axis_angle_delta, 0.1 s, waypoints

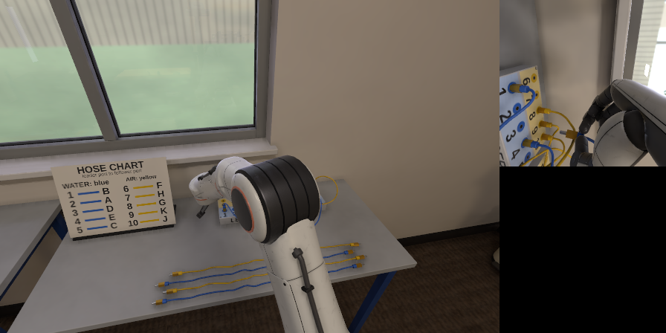R 776 32 171, 27 -75 -61, 96 28 8, 0, tips 25 52 155, 27 78 157, 9 65 88, -14 62 79, -31 59 72. Base. Camera 30 141 774, 82 -15 -56, -18 -98 0

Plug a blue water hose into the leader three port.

position: 0.5 -0.5 -1.9; rotation: -0.89 -0.45 0.04 2.0; gripper: 0.0; thumb: 0.3 2.0 -1.1; index: 0.3 -1.9 -1.2; middle: 0.0 -0.1 0.1; ring: 0.0 0.0 -0.1; little: 0.0 0.0 0.0
